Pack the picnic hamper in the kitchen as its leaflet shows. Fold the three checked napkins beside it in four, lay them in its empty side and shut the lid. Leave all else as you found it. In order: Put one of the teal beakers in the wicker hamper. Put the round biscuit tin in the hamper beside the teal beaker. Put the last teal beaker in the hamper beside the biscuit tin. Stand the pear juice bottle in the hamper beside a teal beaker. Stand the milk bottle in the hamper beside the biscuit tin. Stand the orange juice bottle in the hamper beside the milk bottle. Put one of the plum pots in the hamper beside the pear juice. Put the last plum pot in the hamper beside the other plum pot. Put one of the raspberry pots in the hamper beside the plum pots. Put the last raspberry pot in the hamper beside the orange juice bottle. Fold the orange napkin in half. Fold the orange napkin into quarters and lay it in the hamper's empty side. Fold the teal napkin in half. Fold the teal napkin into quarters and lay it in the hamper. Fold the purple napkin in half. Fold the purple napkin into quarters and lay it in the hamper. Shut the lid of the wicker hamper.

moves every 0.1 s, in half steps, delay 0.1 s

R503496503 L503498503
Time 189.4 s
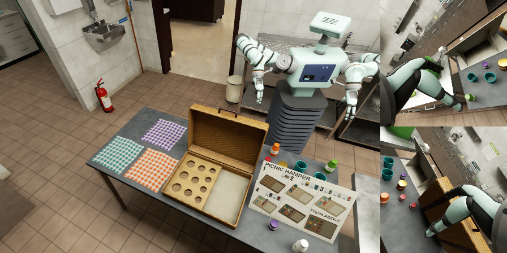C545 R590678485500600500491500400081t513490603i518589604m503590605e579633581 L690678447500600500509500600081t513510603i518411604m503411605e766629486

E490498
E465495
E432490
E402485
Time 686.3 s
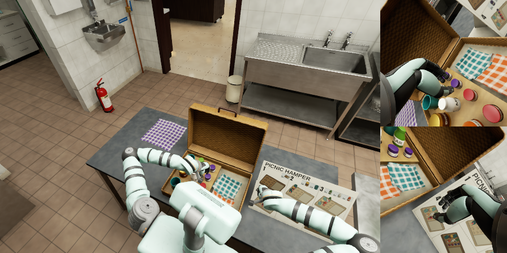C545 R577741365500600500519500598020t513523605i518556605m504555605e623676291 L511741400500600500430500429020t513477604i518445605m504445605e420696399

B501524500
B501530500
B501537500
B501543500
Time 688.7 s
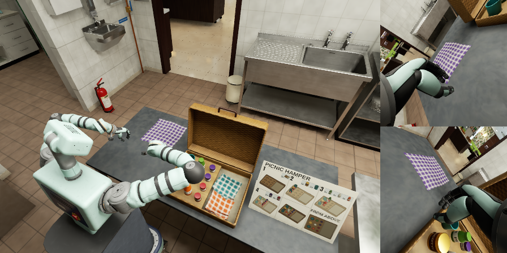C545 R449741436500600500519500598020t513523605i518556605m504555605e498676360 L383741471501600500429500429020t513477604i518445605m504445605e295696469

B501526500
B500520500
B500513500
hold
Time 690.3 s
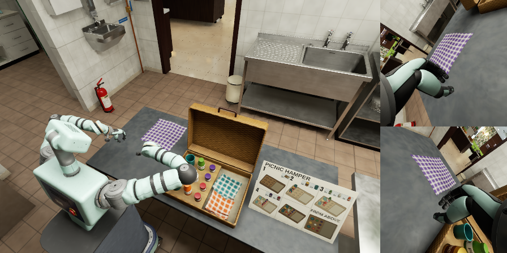C545 R440753442499600499519501598020t513523605i518556605m504555605e489691369 L374753476500600499429499429020t513477604i518445605m504445605e284706477

R497534497e510558510 L497534497e504542515
R497536497e510562510 L499536496e504544515
R499532498e510558510 L500530497e506540513
R499522498e509548508 L499520498e504532512
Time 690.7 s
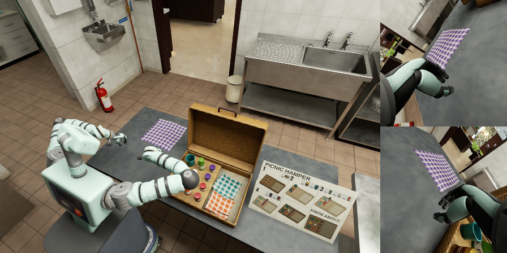C545 R440762442500600499519501598020t513523605i518556605m504555605e492705370 L374762476500600499429499429020t513477604i518445605m504445605e285716480

R498510494502500499500e508540507 L497510497502500499500e504522512
R499496496e506520501 L498498494
hold
hold
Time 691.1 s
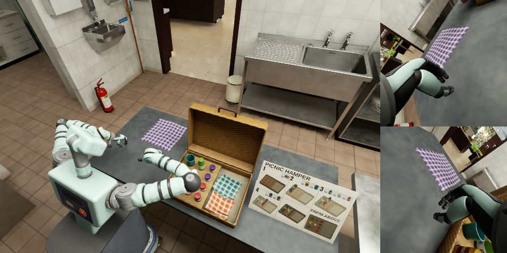C545 R440763441500600500519500598020t513523605i518556605m504555605e494713371 L374763476501600500429500429020t513477604i518445605m504445605e285720482

R497502497
L500500500
R501500507t500495500i500505500m500506500 L503500507t500506500i500494500m500493500
R504500517500502500500t500489500i500511500m500511500 L510500515500498500500t500512500i500488500m500488500
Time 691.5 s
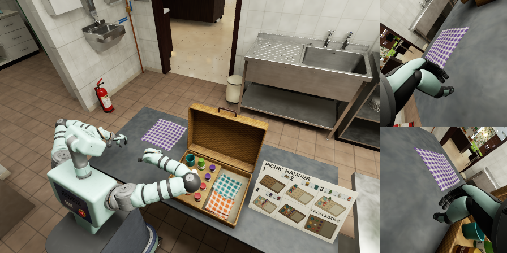C545 R440764441500600500519500598020t513523605i518556605m503555605e494713371 L374764476500600500429500429020t513477604i518445605m504445605e285720482

R508500529500504500500t500488500i500511500m500512500 L517500525500494500500m500488500
R513500541500506500500t500492500m500508500 L523500535500494500500m500493500
R515500547500508500500 L527500540500494500500
R516500549502508499500 L528500542502492499500
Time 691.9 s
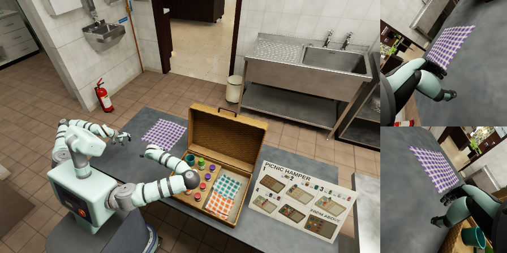C545 R442764449500600500522501597043t512512605i518567605m503567605e493714375 L378764483500600499432500427043t513488604i518433605m504433605e288721483

R514500550502508499500 L528500544502492499500
R513500548500508500500 L528500542500492500500
R513500548502508499500 L528500542500492500500
R514500550503508500500 L528500542503492500500
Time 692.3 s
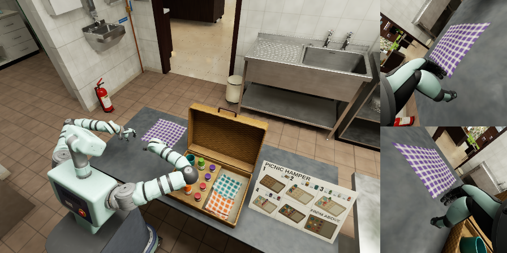C545 R446765461500600499528501596044t512511605i518567605m503568605e491716383 L385765493500600499437499422044t513489604i518433605m504433605e295723486

R514500550503508500500 L527500543503492500500
R516500549502508499500 L528498542502492499500
R515500547502506499500 L529498543502492499500
R513500548502506499500 L528500544502492499500
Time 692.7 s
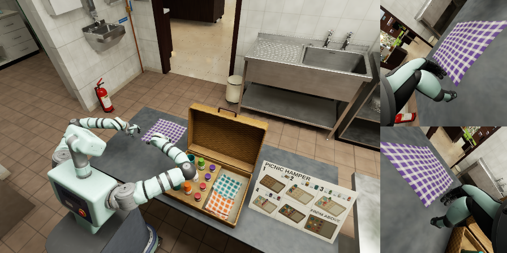C545 R450765472500600499534501594044t512511605i518567605m503568605e488718390 L391765503500600499442499419044t513489604i518433605m504433605e302725487

R514500550500508500500 L527500543502492499500
R514498550501508502500 L528500542502492499500
R513498548503508500500 L528498542502494499500
R513500548502508499500 L528498542502494499500
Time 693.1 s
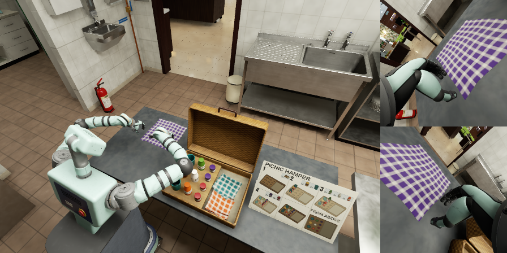C545 R453766484499600499539501592044t512511605i518567605m503568605e484720398 L398766513500600499447499415044t513489604i518433605m504433605e309726488

R514500550502508499500 L528500542502492499500
R514500550502506499500 L528502542502492499500
R515502547502506499500 L528502542502494499500
R513508546503506500500 L527506540503494500500
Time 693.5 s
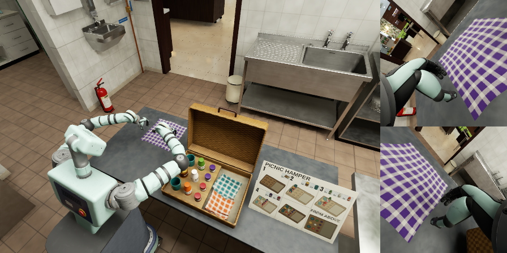C545 R457767495500600499544501590044t512511605i518567605m503568605e479722405 L404767523500600499451499413044t513489604i518433605m504433605e318728488

R514514543 L527514537
R515518542502502499500 L526520536
R514522540 L525522534
R510528535 L523526528
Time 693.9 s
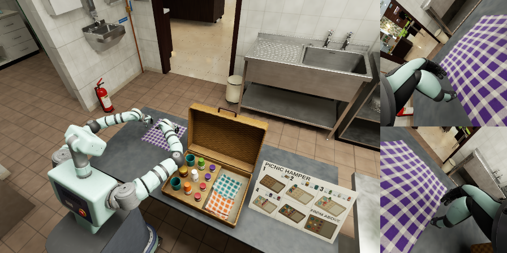C545 R460770504499600499547501588044t512511605i518567605m503568605e473725412 L410770531499600499453499412044t513489604i518433605m504433605e327730487

R508530527 L518528522
R507528515 L511526514
R502522506 L505522506
R500516503 L502516499
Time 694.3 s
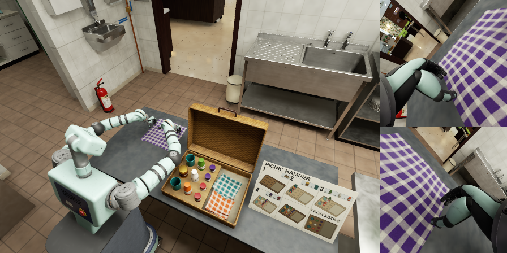C545 R462778511500600499547501588044t512511605i518567605m503568605e467729417 L414777537499600500453499412044t513489604i518433605m504433605e334733485

R499508498 L499508498
hold
R500498497
hold
hold
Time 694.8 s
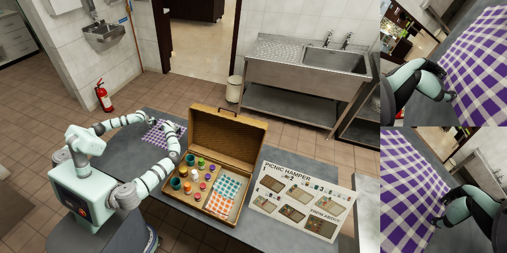C545 R462780512500600500547500588044t512511605i518567605m503568605e467730417 L414780537500600500453500412044t513489604i518433605m504433605e335734485

R497500497 L499500496
R496502495 L499504496
R498506494 L499508496
R499508496 L498510494499498498500
R499510496502498499500 L498510494
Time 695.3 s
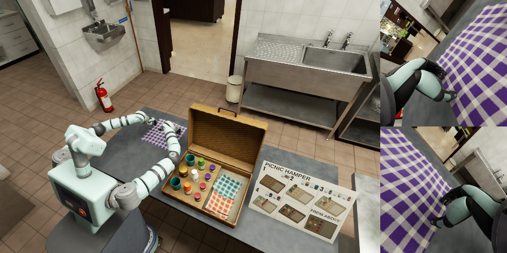C545 R462781511500600500547500588044t512511605i518567605m503568605e467731417 L414781537500600500453500412044t513489604i518433605m504433605e335735485

R498510494 L497510497
R497508497 L497510497
R497506497 L497506497
R499504496 L497504497
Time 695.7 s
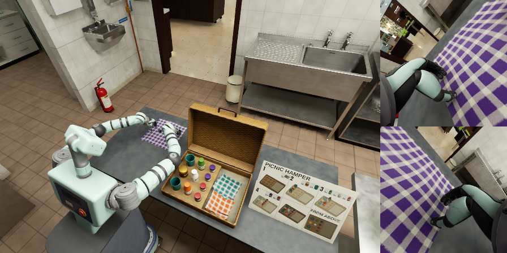C545 R462784511500600500546500589044t512511605i518567605m503568605e467733417 L414784537500600500454500411044t513489604i518433605m504433605e335737485

hold
L500500497
R499502498
hold
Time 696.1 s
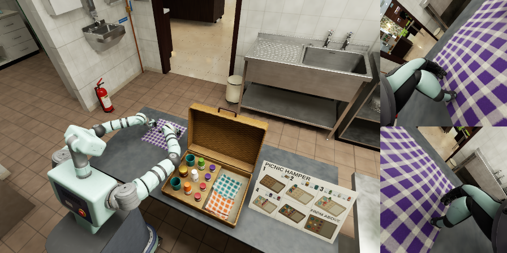C545 R462785511500600500546500589044t512511605i518567605m504568605e467733417 L414785536500600500454500411044t513489604i518433605m504433605e335737484

hold
Rt500506500i500495500m500495500 L499500498503500497500t500494500i500505500m500505500
L497502497
Ri500495500m500495500 L497502497502500499500
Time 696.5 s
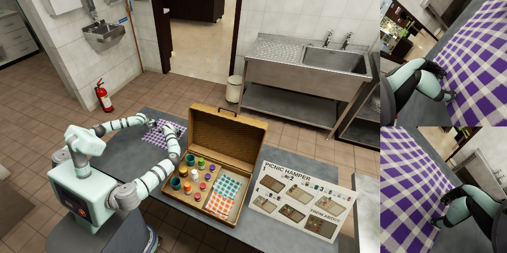C545 R462785511500600500546500589043t512512605i518567605m503567605e466733417 L414785537501600501454501411043t513489604i518433605m504434605e335737484

Rt500505500i500495500m500495500 Lt500495500i500504500m500505500
Rt500505500i500495500m500495500 L500502500i500504500
Ri500495500m500495500 Lt500496500i500504500m500505500
Rt501505500i500495500m500495500 Lt500496500i500504500m500505500
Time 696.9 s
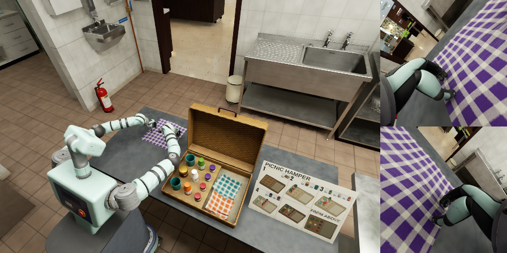C545 R462785511500600500546500589032t512516605i518560605m503561605e466733417 L414785536502600501454502411033t513485604i518439605m504440605e334738484

Rt501506500i500495500m500495500 Lt500496500i500504500m500505500
Ri500495500m500495500 Lt500495500i500504500m500505500
Rt500506500i500495500m500495500 Lt500495500i500504500m500505500
Rt500506499i500495500m500495500 Lt500495500i500504500m500505500
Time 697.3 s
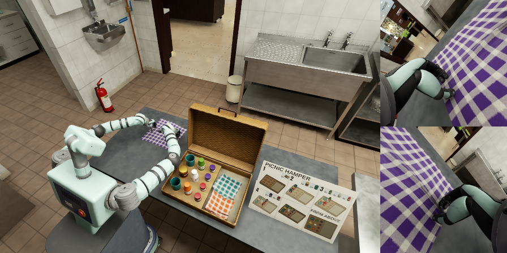C545 R462785511500600500546500589022t513520605i518555605m504555605e466733417 L414785536502600501454502411025t513482604i518444605m504446605e334738484

Rt500507499i500495500m500495500 Lt500495500i500504500m500505500
Rt500506500i500494500m500495500 Lt500495500i500504500m500505500
Rt500505500i500494500m500495500 Lt500494500i500504500m500505500
Rt500504500i500494500m500495500 Lt500494500i500504500m500505500
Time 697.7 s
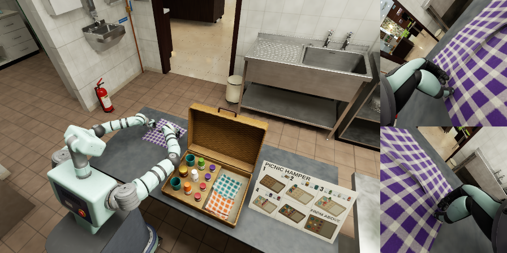C545 R462785511500600500546500589011t513526604i518549605m504549605e466733417 L414785536502600501454502411017t512479605i518448605m504451605e334738484

Rt500506500i500494500m500495500 Lt500494500i500504500m500505500
Ri500494499m500495500 Lt500494500i500505500m500505500
Rt500505500i500494498m500494500 Lt500494500i500505500m500505500
Rt500501499m500494499 Lt500494500i500505500m500505500
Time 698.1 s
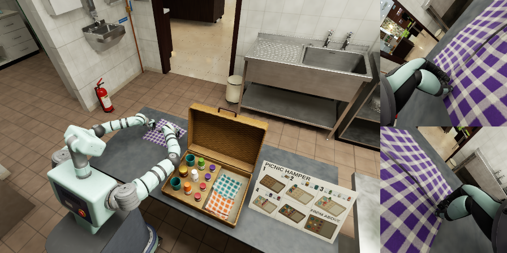C545 R462785511500600500546500589001t513530605i518543606m504544606e466733417 L414785536502600501454502411007t512474605i518453605m504456605e334738484

Rt501508498i499494498m500497498 Lt500493500i500505500
Rt501516495i499489496m500496497 Lt500492500i500506499
Rt502523491i498485493m501494496 Lt501492498i500504499m500503499
Rt502524490i497484493m501493496 Lt501483494i499510496m500506497
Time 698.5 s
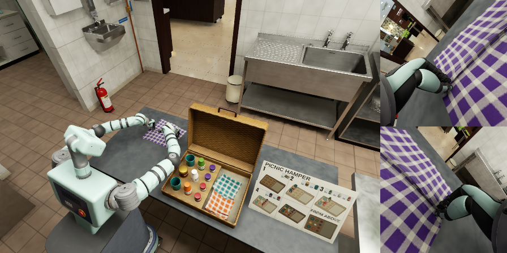C545 R462784511500600500546500589000t513531605i518542605m503542606e466733417 L414785536502600501454502411000t512470606i518457606m503460606e334737484

Rm501492496 Lt502476490i498515493m501508495
Lt502473489i497516493m501508495
Lt502474489
hold
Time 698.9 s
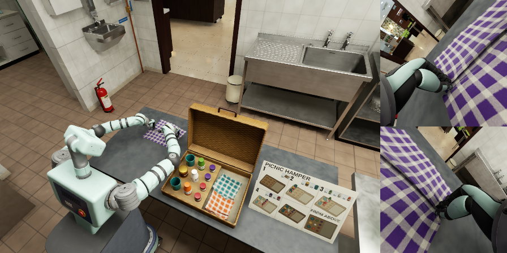C545 R462784511500600500546500589000t513531605i519541605m504541606e466733417 L414785536502600501454502411000t513469606i518458605m504466603e334738484

hold
hold
L499500498498500501500t502475489i497514493
L499496498497502503500t501484493i498506497m499496500
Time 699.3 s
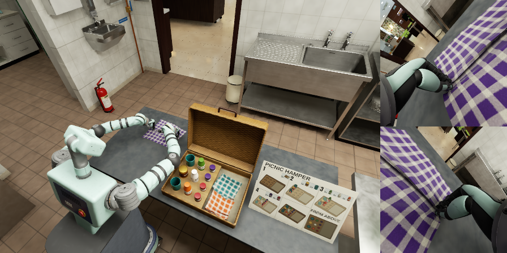C545 R462784511500600500546500589000t513531605i519541605m504541606e466733417 L414785536502600502454502411000t514469606i519459605m505466603e334738485

L500492500497502503500t499502498i499490501m499484503
L500490500t499515499i500482501m499476503
L500492497t500519500i499479500m499476503
Li500484499m499487500
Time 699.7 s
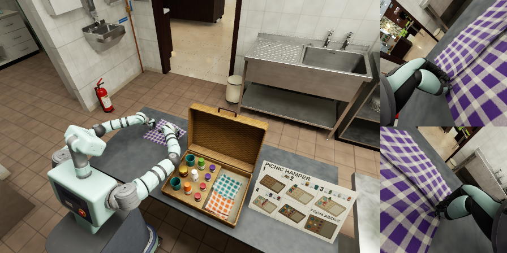C545 R462784511500600500546500589000t513531605i519541605m504541606e467733417 L414784537500600500453500412014t513474604i518447606m504449606e335737485

L500496500t500507500i500492499m499491499
Lm500496499
L501498502
L501498502
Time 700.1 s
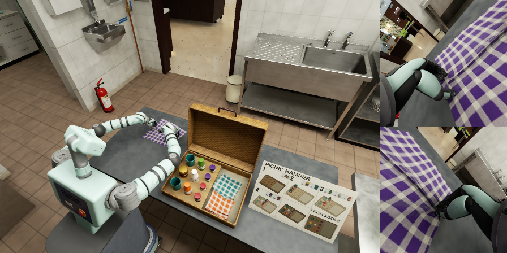C545 R462784511500600500546500589000t513531605i519541605m504541606e467733417 L414783537501600500453500412036t513485605i518436605m503437605e335736484

L501498502
L503498503
hold
hold
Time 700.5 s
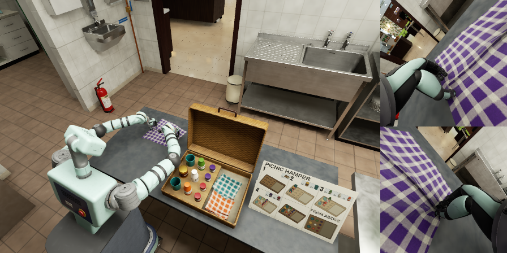C545 R462784511500600500546500589000t513531605i519541605m504541606e467733417 L415783538501600499453500412037t513485605i518436605m504437605e336736484

hold
L504500502501500502500
L509500505
L508502504
L504504502
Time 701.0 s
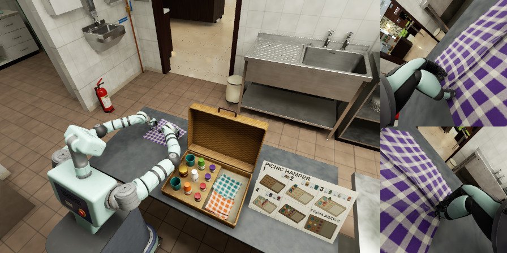C545 R462784511500600500546500589000t513531605i519541605m504541606e467733417 L416784538500600500453500412037t513485605i518436605m504437605e339736483

L502506499
L499504498
Li500501500
hold
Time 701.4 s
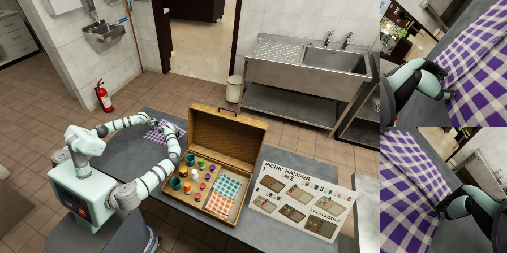C545 R462784511500600500546500589000t513531605i519541605m504541606e467733417 L417785539500600500453500412036t513485605i518436605m504437605e340737483

hold
L499502498t500494500i500505500m500504500
hold
Li500505500m500504500
Lt500495500i500505500m500504500
Lt500495500i500505500m500504500
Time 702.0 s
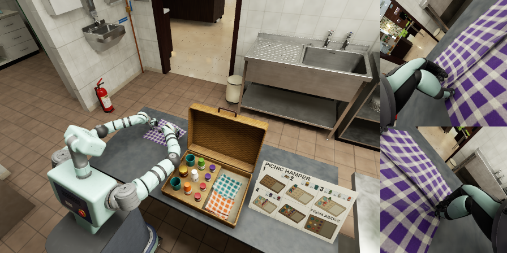C545 R462784511500600500546500589000t513531605i519541605m504541606e466733417 L417785539500600500453500412028t513481605i518441605m504440605e340737483

Lt500495500i500505500m500504500
Lt500495500i500505500m500504500
Lt500495500i500505500m500504500
Lt500495500i500505500m500504500
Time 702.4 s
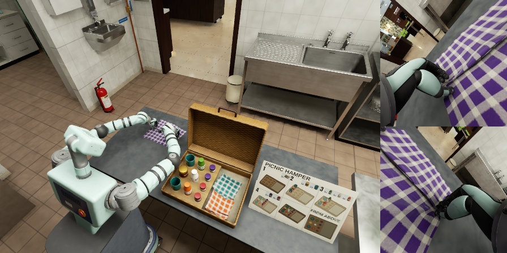C545 R462784511500600500546500589000t513531605i519541605m504541606e466733417 L417785539500600500453500412019t513477605i518446605m504445605e340737483

Lt500494500i500505500m500504500
Lt500494500i500506500m500504501
Lt500494500i500506500m500504501
Lt500494500i500506500m500505500
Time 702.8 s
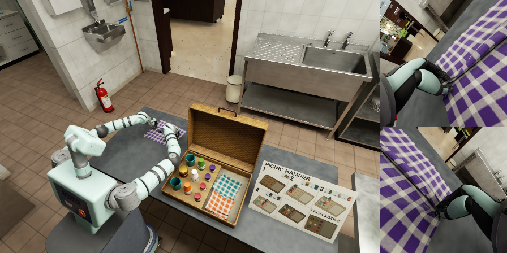C545 R462784511500600500546500589000t513531605i519541605m504541606e466733417 L417785539500600500453500412009t513472605i518452606m504450605e340737483

L499504496t500494500i500506499m500506500
Lt500493499i500507498m500506499
L499504498m500506500
Lt501497499i499503499m500506499
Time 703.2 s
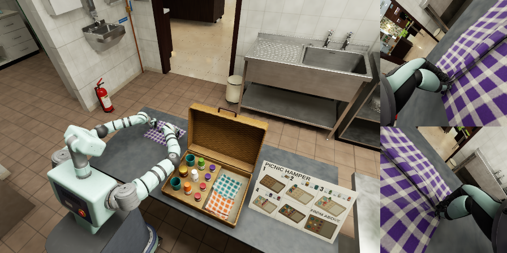C545 R462784511500600500546500589000t513531605i519541605m504541606e466733417 L417785539500600500453500412000t512468606i519456606m504455606e340737483

Lt501491497i498505498m500502498
Lt502482494i498510496m500504497
Lt503475490i498515494m500506496
Lt503474489i498516493m501508496
Lm501508496
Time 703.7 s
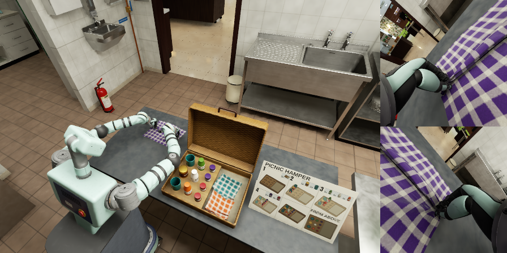C545 R462784511500600500546499589000t513531605i519541605m504541606e466733417 L417785539500600500453500412000t512468605i518456606m503456606e340737483

hold
hold
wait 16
R500496497 L499496498
R500486497 L497486497
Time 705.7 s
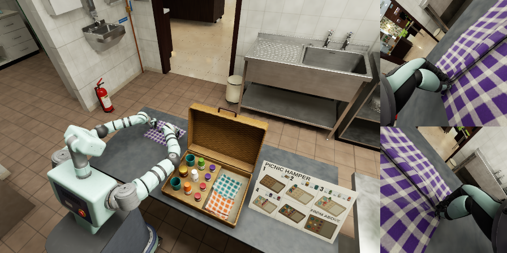C545 R462784511500600500546500589000t513531605i519541605m504541606e466733417 L417785539500600500453500412000t512468605i518456606m504456606e340737483

R502474499500502500500e498482504 L497474497
R499464498 L496464495
R496460495 L497460493
R496462495 L497460493500498500500
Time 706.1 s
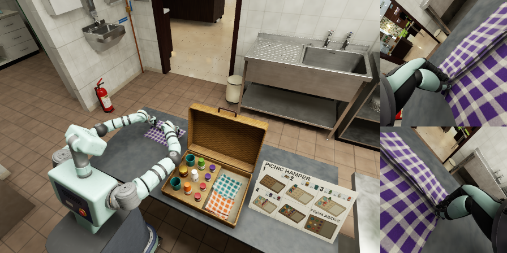C545 R462779511500600500547500588000t513532605i519541605m504540605e467730417 L417779539500600500453500412000t512468605i518456606m504456606e339735484

R500464497498500501500 L498462494
R500464497 L496464495e503478503
R500464497 L495464494
R497462497 L495460491
